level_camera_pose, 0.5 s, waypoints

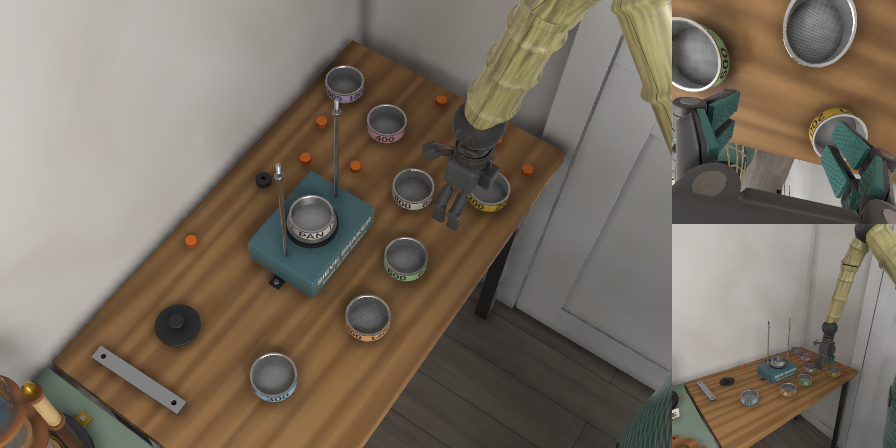R 234 1372 878, 0 100 0, 57 0 82, 97. Camera 1458, 0 86 52, 100 0 0
R559843469500600500557500582097

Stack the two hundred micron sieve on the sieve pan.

R574850486500600501558499582097
